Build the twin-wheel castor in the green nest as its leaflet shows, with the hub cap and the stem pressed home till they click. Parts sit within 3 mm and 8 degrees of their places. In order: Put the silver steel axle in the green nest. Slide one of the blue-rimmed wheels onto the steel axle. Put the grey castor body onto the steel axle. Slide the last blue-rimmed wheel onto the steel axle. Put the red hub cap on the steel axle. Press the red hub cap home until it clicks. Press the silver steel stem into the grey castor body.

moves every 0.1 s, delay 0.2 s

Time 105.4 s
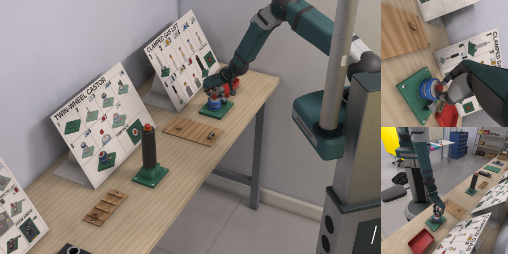C536 R522824755513591539405500531009t516529624i516562625m507544566e576699695

R500500500
hold
Rt500503500
Rt500501500i500499500
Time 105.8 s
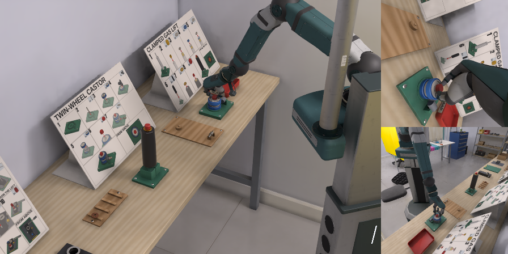C536 R522824755513591539405500531009t516529624i516562625m507544566e576699695

Rt500499500i500501500
Rt500497500i500503500
Rt500495500i500505500
hold
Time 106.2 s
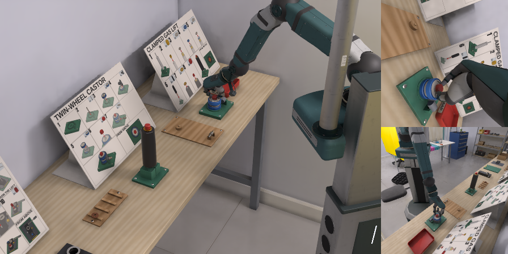C536 R522824755513591539405500531011t515528624i516563625m507544566e576700695

Rt500498500i500505500m500499503
Rt500499500m499499505
R500499500m499500506
R500492500
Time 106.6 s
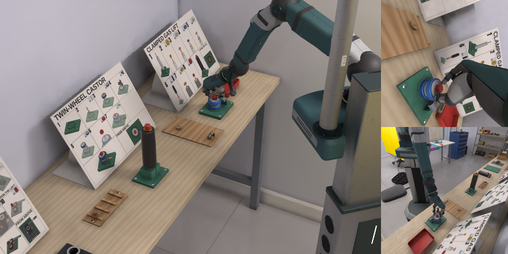C536 R522824755513591539405500531017t515524624i516569625m507544568e576700695

R500486500
R499487501498503502500i499500500m500500502
R497492503496505503500
R495497505495507504500
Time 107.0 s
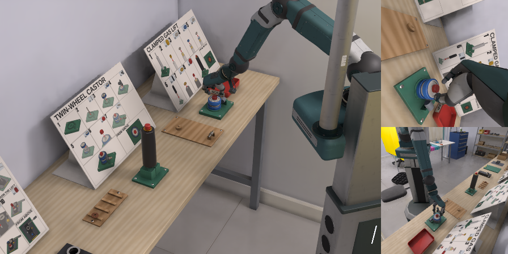C536 R522820755513591538405500531019t515523624i516570625m506544573e577697695

R495499505495508505500
R495499505495508505500
R495499505495508505500
R495500504495508505500
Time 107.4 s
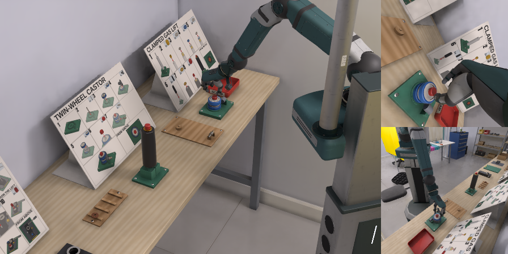C536 R520819756510595530409497541019t515523624i515571625m506543574e577697695

R496501504495508505500
R497503503497506504500
R498507502498504502500
R499509501
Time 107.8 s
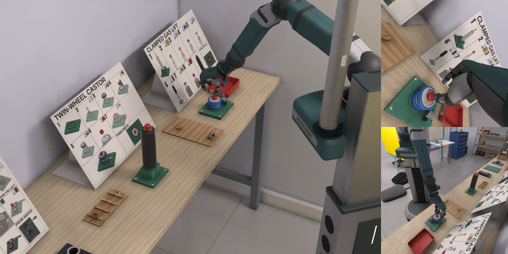C536 R518819758507597522415494552019t515523624i515571625m506543574e577698696

R500510500
R501509499500500500500
R500506500t501498501
R500499500
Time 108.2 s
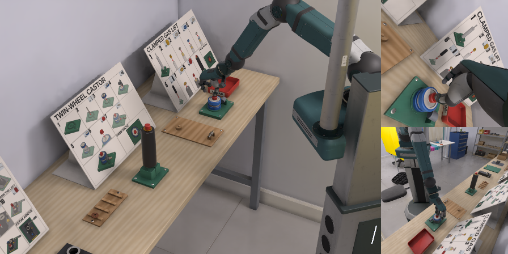C536 R517821758506598521416493554018t514525623i515571625m506543574e577701696

R500493500t503497501
R500491500t502498501
R500493499t501500500
Rt499501500
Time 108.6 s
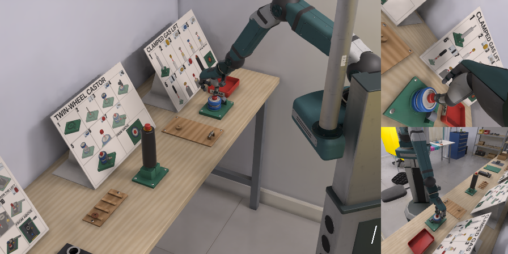C536 R517820759506598521416494554020t515522624i515571625m506543574e577700696

R500499500
hold
hold
hold
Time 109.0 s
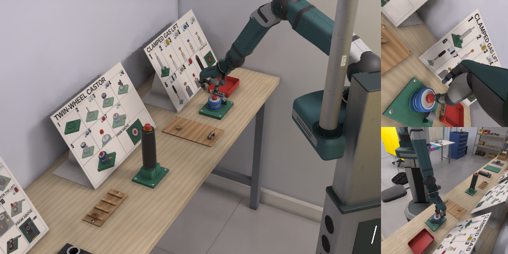C536 R517819758506598521416494554019t515523625i515571625m506543574e577698696

R500492500t500504500i500496500
R500485497t501508499i501494499m500500499
R500486485500499502500t500503500i500497500m500501500
R501492472501499504500t501508498i501493498m500500499
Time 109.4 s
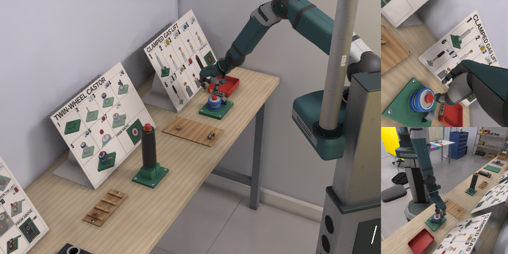C536 R517816758506598521416493554016t515525624i515569625m506543574e577697695

R501499459501498505500t500499500i500502500m500500501
R501503449500498506500t500506499i500495499m500500499
R501506445500497506500t500510497i501491498m500500497
R501508444500497507500i501489497
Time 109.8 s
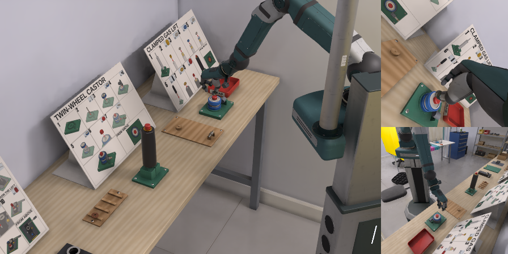C536 R518814745500597522416488552009t516530624i516565624m506543574e577690691

R501509445499497507500t499493502i499506502m500500502
R501510446499496506500t499489503m500500502
R501511451499496506500m500500502
R500512459499496505500m500500501
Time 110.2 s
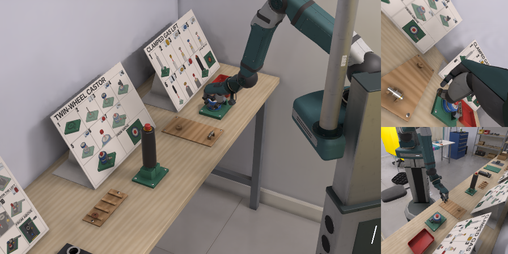C536 R518817722489597522415479548004t515534623i516561624m506543573e573687684

R499514474499497503500
R499515487
R499512495
R500507499
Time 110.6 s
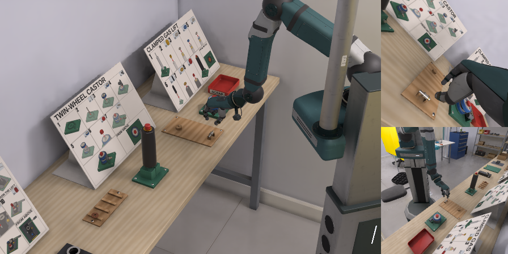C536 R518822707482596520414475545013t515527624i515567626m506543574e567691679

hold
R500501500
hold
hold
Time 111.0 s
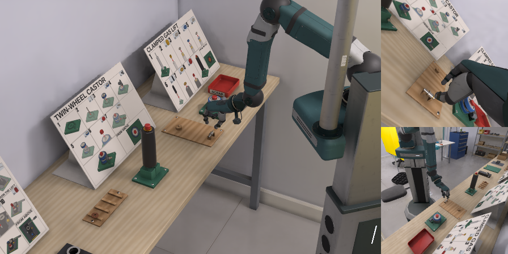C536 R518825707482596520414475544013t515527624i515567626m506543574e566694679

hold
R501509500
R501518500500501501500
R501523500
R501521500
